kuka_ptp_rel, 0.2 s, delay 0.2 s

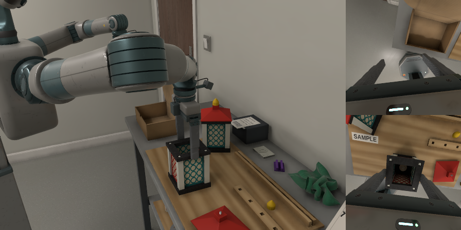R joints -14 107 4 128 -84 72 61, 404 -471 151, 0 0 -100, -35 -94 0, 113. L joints 96 33 -82 112 -81 99 -100, 537 122 238, 0 0 -100, 0 -100 0, 128. Torso joints 701. Base. Camera -146 -1098 633, 57 72 -40, 77 -64 -5

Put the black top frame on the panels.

R: PTP_REL {A1 0.17, A2 -0.04, A3 -0.11, A4 0.15, A5 -0.10, A6 0.06, A7 0.12}
R: GRIP(128.0)
